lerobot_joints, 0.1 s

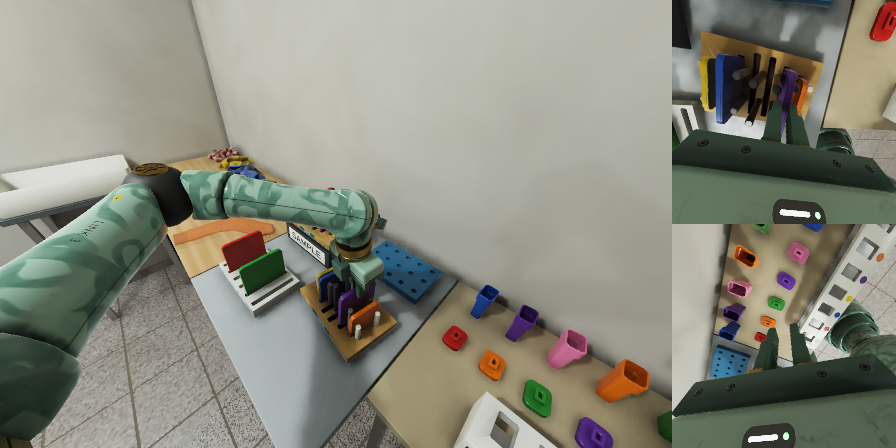R joints 137 60 -109 111 -110 118 -94, 450 -304 284, 0 -1 -100, -98 -21 0, 18. L joints 105 33 -99 105 114 -90 65, 503 104 129, 10 -9 -99, -57 -82 2, 8. Torso joints 259. Base. Head 21 35. Camera 182 32 531, 76 30 -57, 36 -93 0
{"right_j1.pos": 136.9, "right_j2.pos": 60.2, "right_j3.pos": -109.0, "right_j4.pos": 110.7, "right_j5.pos": -109.6, "right_j6.pos": 118.0, "right_j7.pos": -93.6, "right_grip.pos": 16, "left_j1.pos": 105.3, "left_j2.pos": 32.8, "left_j3.pos": -99.2, "left_j4.pos": 105.2, "left_j5.pos": 114.4, "left_j6.pos": -90.1, "left_j7.pos": 65.0, "left_grip.pos": 7, "t1.pos": 258.6, "forward.pos": 0.0, "left.pos": 0.0, "turn_left.pos": 0.0, "pan.pos": 21.4, "tilt.pos": 34.8}

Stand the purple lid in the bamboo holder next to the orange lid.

{"right_j1.pos": 136.9, "right_j2.pos": 60.2, "right_j3.pos": -109.0, "right_j4.pos": 110.7, "right_j5.pos": -109.6, "right_j6.pos": 118.0, "right_j7.pos": -93.6, "right_grip.pos": 16, "left_j1.pos": 105.1, "left_j2.pos": 32.7, "left_j3.pos": -99.2, "left_j4.pos": 105.1, "left_j5.pos": 114.2, "left_j6.pos": -89.9, "left_j7.pos": 64.9, "left_grip.pos": 0, "t1.pos": 258.6, "forward.pos": 0.0, "left.pos": 0.0, "turn_left.pos": 0.0, "pan.pos": 21.4, "tilt.pos": 34.8}
